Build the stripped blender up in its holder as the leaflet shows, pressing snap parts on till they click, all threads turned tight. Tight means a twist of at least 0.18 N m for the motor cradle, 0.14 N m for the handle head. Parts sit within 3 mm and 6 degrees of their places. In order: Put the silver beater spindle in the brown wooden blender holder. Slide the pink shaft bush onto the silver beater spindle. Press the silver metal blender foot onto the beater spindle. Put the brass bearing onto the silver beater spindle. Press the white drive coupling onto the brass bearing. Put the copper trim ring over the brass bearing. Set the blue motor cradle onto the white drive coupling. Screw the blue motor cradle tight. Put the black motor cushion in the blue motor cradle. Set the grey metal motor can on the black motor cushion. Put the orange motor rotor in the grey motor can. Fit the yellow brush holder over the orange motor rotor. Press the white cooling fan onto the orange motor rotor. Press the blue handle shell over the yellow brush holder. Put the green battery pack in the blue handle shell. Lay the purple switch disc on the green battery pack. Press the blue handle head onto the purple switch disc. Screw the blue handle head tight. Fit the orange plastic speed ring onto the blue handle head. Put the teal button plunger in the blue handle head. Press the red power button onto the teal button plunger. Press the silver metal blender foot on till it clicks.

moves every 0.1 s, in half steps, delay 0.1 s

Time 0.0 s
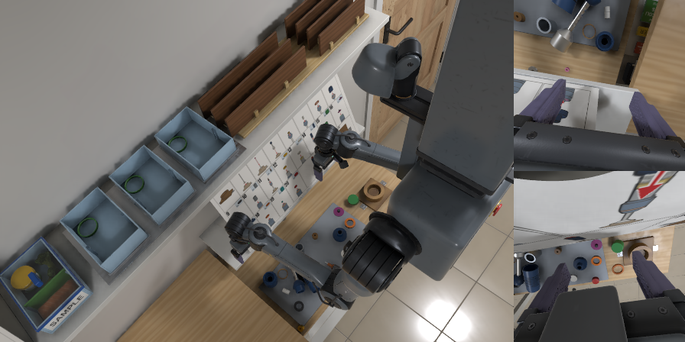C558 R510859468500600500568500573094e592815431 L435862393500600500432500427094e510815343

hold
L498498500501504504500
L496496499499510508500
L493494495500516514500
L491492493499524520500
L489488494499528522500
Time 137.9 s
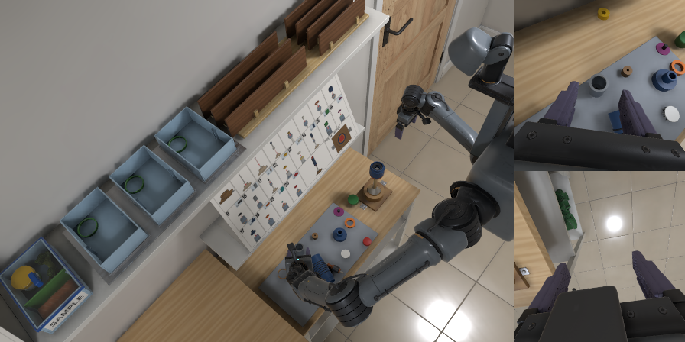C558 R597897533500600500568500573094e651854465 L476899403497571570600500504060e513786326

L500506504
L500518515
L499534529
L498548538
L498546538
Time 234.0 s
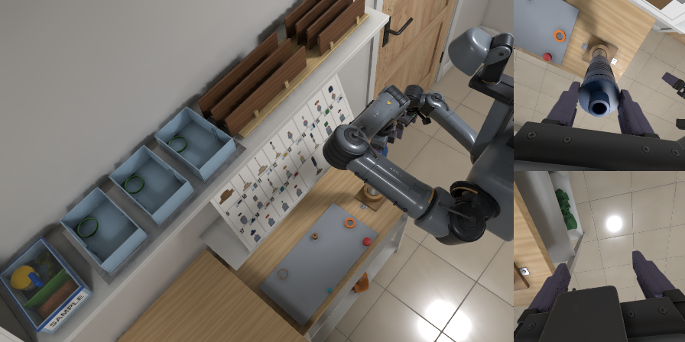C558 R597897533500600500568500573094e652854465 L557838471500600499546500589056e519740414

L500504500500572500500
L500506500500590500500
L502506499502596499500e512478502
L502506499500598500500
L502506499500600500500
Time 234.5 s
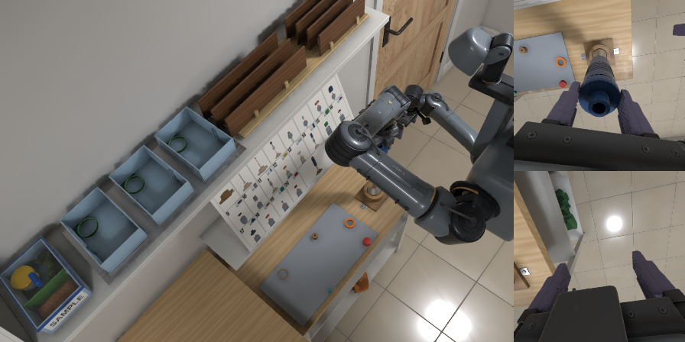C558 R597897533500600500568500573094e652853465 L557839471500600500593500538056e521736415

L501506497500600500500
L501506497500598500500e517480504
L502506499499598498500
L501506497500600500500
L501506497500600500500
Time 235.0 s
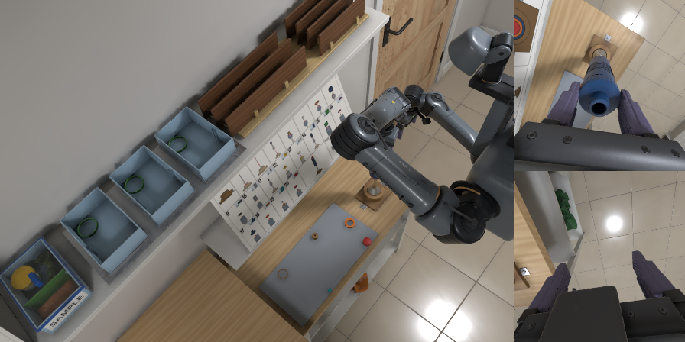C558 R597897533500600500568500573094e652853465 L557839471500600500585500448056e525730415

L501506497498600501500e522478506
L501506497498598501500
L501506497500598500500
L501506497499596498500
L501506497498580501500e523482508
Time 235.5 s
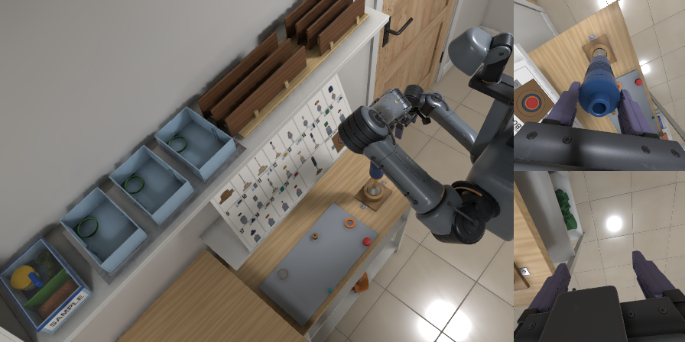C558 R597897533500600500568500573094e652854465 L557839471500600500508501400056e530724415

L501506497498560501500
L501506497500534500500
hold
hold
L501506497497500499513
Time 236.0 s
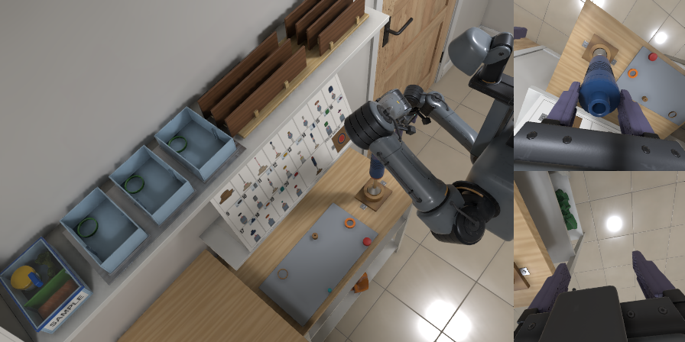C558 R597897533500600500568500573094e652853465 L557839471500600501463501407056e534721416

hold
hold
hold
L500502500500496500500
L500500500500476500500
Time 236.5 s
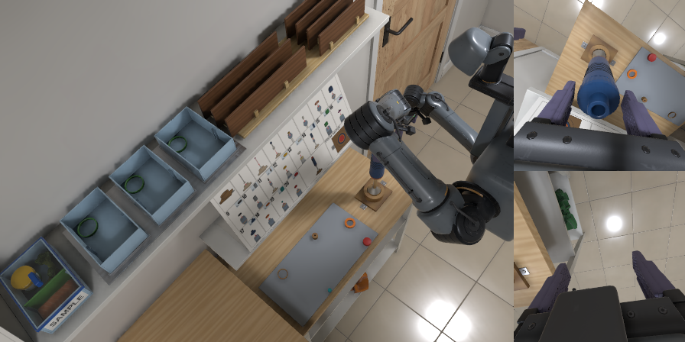C558 R597897533500600500568500573094e652854465 L557840471500600500462500407069e533722416

L500496500500452500500
L501496502500426500500
L499496503500408500500
L501496502500402500500
L501496502500400500500e487516499
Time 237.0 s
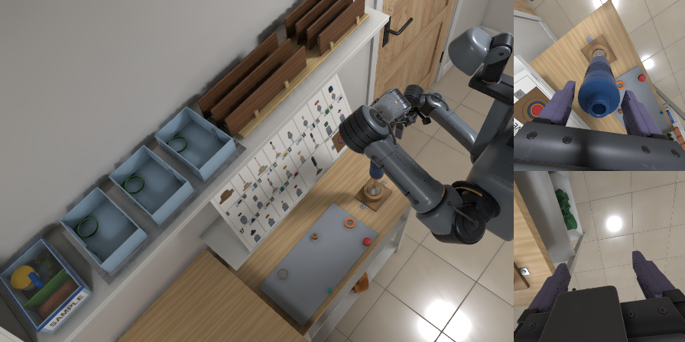C558 R597897533500600500568500573094e652853465 L557839471500600500515500401069e530725415

L500500500500398500500
L499500503501398502500
L498502501500400500500
L500500500500400500500
L500500500500400500500e489518500
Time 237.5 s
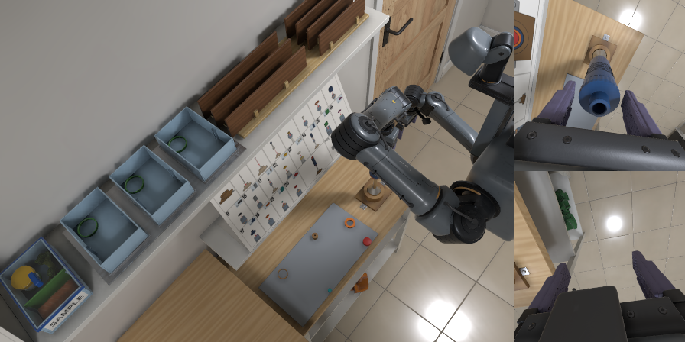C558 R597897533500600500568500573094e652853465 L557839471500600500593500464069e524733415

L500500500500400500500
L497500499500400500500
L499500498500398500500
L500500500500398500500
L500500500500400500500e494518502
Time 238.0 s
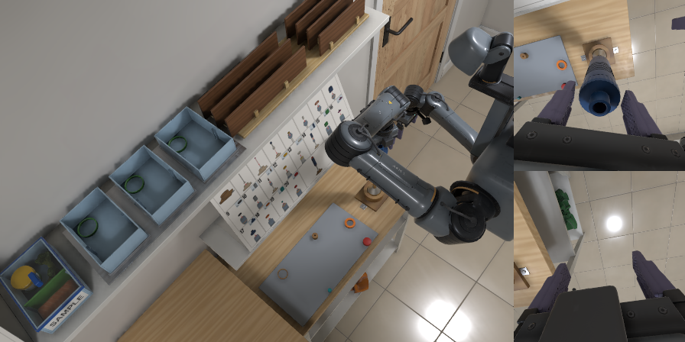C558 R597897533500600500568500573094e652853465 L557838471500600500588500548069e521737414

L498500501498400501500
L500502500500398500500
L500502500500400500500e491518499
L499500498500400500500e503496501
L500498500500398500500e502494499
